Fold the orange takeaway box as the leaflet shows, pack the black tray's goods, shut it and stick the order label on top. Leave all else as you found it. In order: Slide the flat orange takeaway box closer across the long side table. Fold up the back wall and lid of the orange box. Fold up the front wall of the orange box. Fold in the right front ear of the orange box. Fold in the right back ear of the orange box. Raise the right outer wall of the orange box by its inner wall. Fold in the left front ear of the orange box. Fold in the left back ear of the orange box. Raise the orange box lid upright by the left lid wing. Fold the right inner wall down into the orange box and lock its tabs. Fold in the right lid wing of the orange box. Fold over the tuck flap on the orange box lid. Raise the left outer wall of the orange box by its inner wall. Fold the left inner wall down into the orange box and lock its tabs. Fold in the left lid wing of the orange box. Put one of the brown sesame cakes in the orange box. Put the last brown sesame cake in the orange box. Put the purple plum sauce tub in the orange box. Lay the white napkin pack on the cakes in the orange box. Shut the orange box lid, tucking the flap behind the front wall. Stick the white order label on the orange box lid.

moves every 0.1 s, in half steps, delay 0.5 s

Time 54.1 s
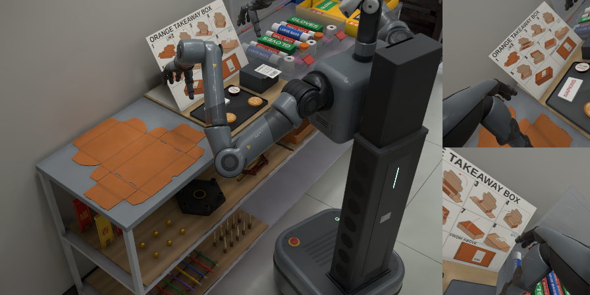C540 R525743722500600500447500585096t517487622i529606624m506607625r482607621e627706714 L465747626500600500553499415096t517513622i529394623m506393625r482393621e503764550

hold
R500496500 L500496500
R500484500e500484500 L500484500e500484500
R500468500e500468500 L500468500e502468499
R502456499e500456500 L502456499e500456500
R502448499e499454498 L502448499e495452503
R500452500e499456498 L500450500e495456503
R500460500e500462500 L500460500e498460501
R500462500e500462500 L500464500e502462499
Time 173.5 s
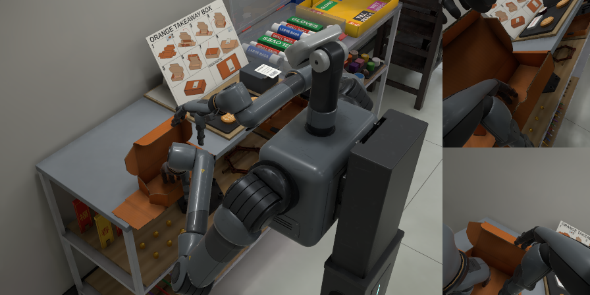C540 R473748568471596499428479566091t517493624i528599625m506603624r482605620e577719607 L464792553505600492542490410087t517507623i528400625m506407624r483400621e479767450

R502550504499466469500m500497501 L485424486503506500500t500488500i499511500m500512500r501512500
R503550502499466469500 L463438462513512502500t500488500i499511500m500512500r501512500
R502550501497466470500m500500499 L440458440521520506500t500489500i499511500m500511500r501512500
R498554499500472477500m500501500r500501500 L437472434528526506500t500490500i499512500m500505500r501512500
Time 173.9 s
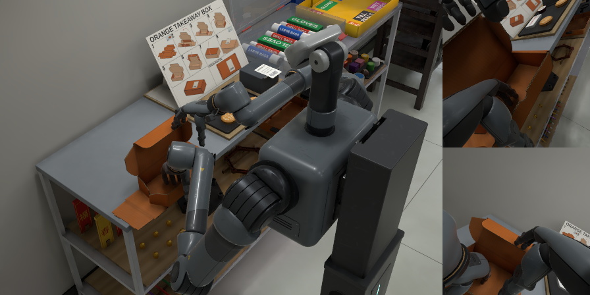C540 R473751569478597497422484561090t517494624i528599625m506602624r483600621e578718608 L465790552507599489542487410074t517500624i528406625m506414625r483406621e479767450

R498562496499482484500m500501500 L447478444534530505500t500491500i499511500m500504500r501507500
R499572494499490492500e488524493 L463486467535532504500t500492500i499506500r500505500
R498580496e492530491 L475492483538536504500t500497500i500504500r500503500
R496578495 L482496491539538502500t500501500
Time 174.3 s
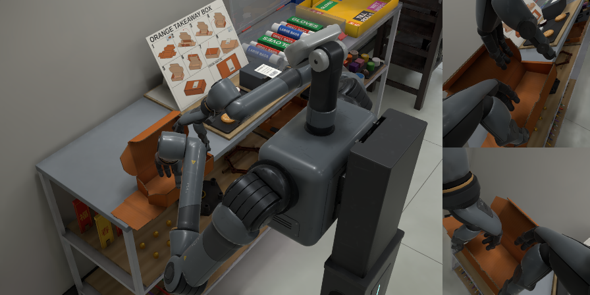C540 R475762570502600493408505538089t517494624i528599625m506599625r483599622e577715608 L459776547505600495535493407045t517486624i527420625m506428625r485421621e475765448

R495570494 L482500491539538502500t500495499i500505499m500502499
R496556495 L480500493539538502500t500498500i500501500m500499500
R500542497 L482498494536536502500m500499500
R500532500 L490496497524522501500i500498500
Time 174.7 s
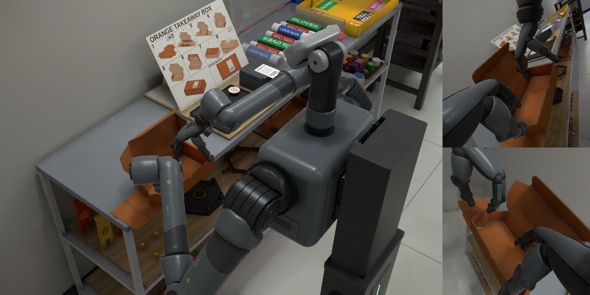C540 R474776568514599494405515526090t517494624i528599625m506600625r483600622e573718607 L449772538503598519512519403027t517475624i525431625m506433625r485431621e477762429

R502528501 L499498502510508500500
R504526501
Rm500504501
hold
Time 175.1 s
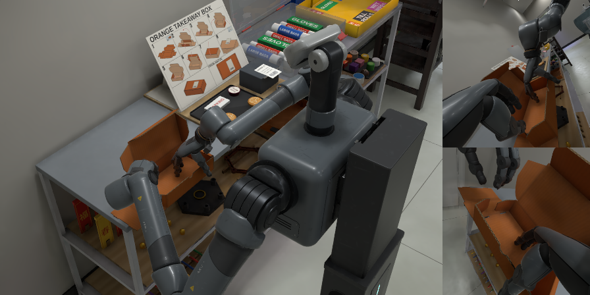C540 R474790567514599494405515527090t517494624i528599625m506600625r483600622e572726605 L445771537510589545485546413023t517473623i525434625m506433624r486432621e479760422

Rm500505502
R507522500m500506502
Ri500501499m500507502
Rm500507502
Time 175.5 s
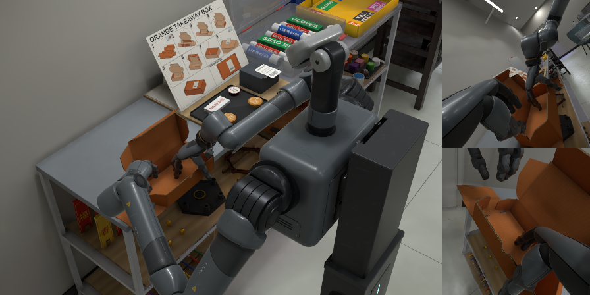C540 R473792568510599495404511527088t517494624i528599625m506597623r483600622e572728604 L445770537513585551479553418024t517474624i525433624m506433624r486432621e479760422

Rm500507502 L496504505
Rm500508502
hold
Rm500509502
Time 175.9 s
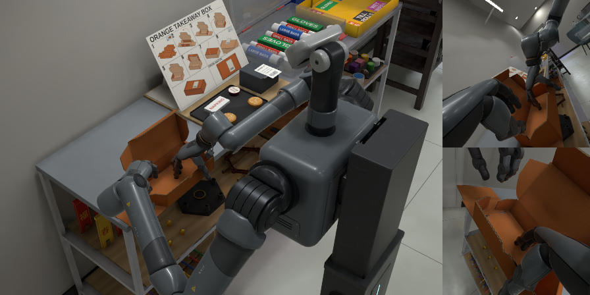C540 R473792568509599496404510527088t517494624i528599625m506597624r483600622e573728604 L445770537513585551479553418024t517474624i525433624m506433624r486432621e479761422

Rm500510501 L496502502
L494516501
L492540497
Rm500511501 L493556500
Rm500511500 L494558505
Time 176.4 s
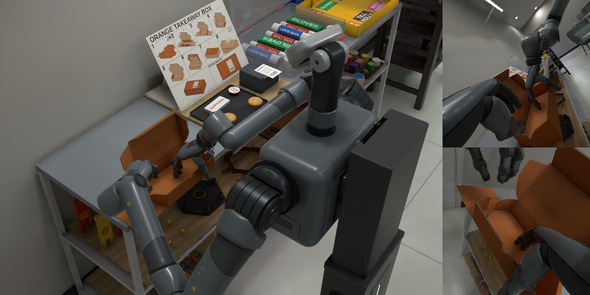C540 R473792568509599496404510527089t517494624i528600624m506598625r483600622e573728604 L445770537513585551479552418024t517474624i525433624m506433624r486432621e479761423

Rm500512500 L499546517
L503528532
Rm500512500 L508514542
Rm500513500 L516506545
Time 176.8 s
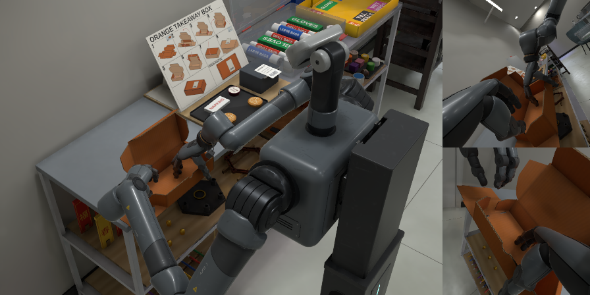C540 R473792567509600496404510527089t517494624i528600624m506598625r483600622e573728604 L444776536513585551479552418024t517474624i525433624m506433624r486432621e480761422

L524504541
Rm500513499 L532502534
Rm500514499 L537502523
L540502513
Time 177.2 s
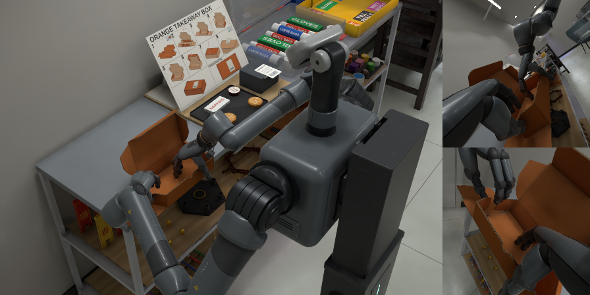C540 R473792567509600496404510527089t517494624i528600624m506598625r483600622e573728604 L445783541513585551479553418024t517474624i525433624m506433624r486432621e481763425

Rm500514499 L530502507
L510502503
Rm500514499 L487502498
L460500493e489496504
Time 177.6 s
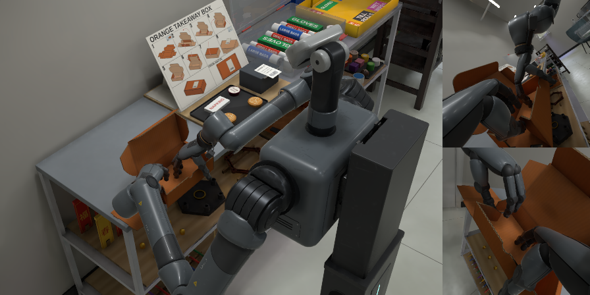C540 R473792567509600496404510527089t517494624i528600624m506599625r483600622e573728604 L452784548513585551479552418025t517474624i525433624m506433624r486432621e481765430

Rm500515499 L447496484e484492501
R500524503 L449492471e486490489
L456486462e490488480
L466476459
